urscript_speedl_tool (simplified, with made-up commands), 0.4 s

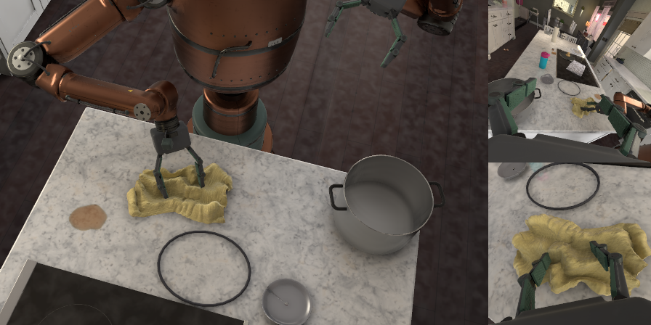R -100 1296 677, 21 80 -56, -93 0 -36, 94. L 306 885 828, -47 36 -80, -88 -15 45, 138. Camera 1317, 5 86 51, 100 -6 0

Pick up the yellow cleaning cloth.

right: speedl(in_tool([0.001, 0.000, -0.001, 0.00, 0.00, 0.00]), a=5)
right: rq_move(72)
left: speedl(in_tool([0.000, 0.000, 0.000, 0.00, 0.00, 0.00]), a=5)
left: rq_move(0)
